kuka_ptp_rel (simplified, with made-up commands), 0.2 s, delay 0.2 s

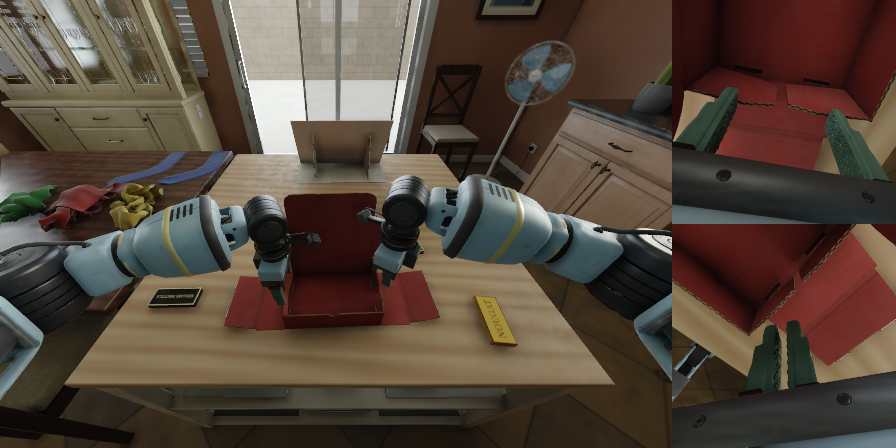R joints 107 30 -83 99 82 -94 11, 498 -118 129, -3 0 -100, 85 -53 -2, 7. L joints 103 31 -85 96 77 -88 -25, 513 128 81, -1 -1 -100, -100 0 1, 78. Torso joints 388. Base. Head 0 42. Camera 202 0 559, 74 0 -67, 0 -100 0

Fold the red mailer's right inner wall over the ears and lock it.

R: PTP_REL {A1 0.30, A2 3.50, A3 -0.04, A4 -0.12, A5 0.39, A6 0.36, A7 4.85}
R: GRIP(0.0)
L: GRIP(79.0)
